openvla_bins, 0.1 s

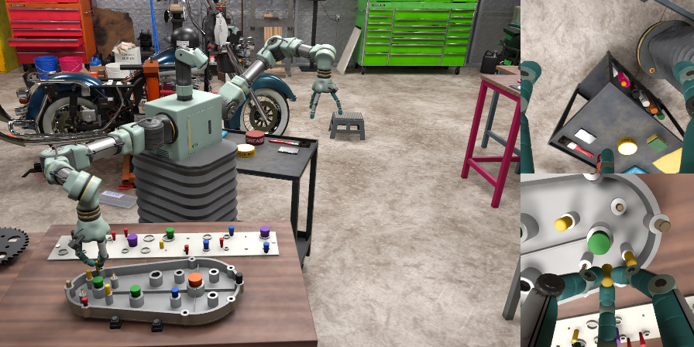R -469 252 1341, -1 90 43, -75 -29 59, 9, tips 0 -13 146, 11 7 146, -11 6 146. L 266 -271 2025, -2 91 42, -56 34 -75, 142, tips 0 82 147, 71 -41 147, -71 -41 147. Base. Camera 1909, 1 -91 -42

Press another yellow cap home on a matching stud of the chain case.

123 133 117 128 124 126 0 128 128 128 128 128 128 128 128 128 128 128 128 128 128 128 255 128 128 128 128 128 128 128 128 128 128 128 128
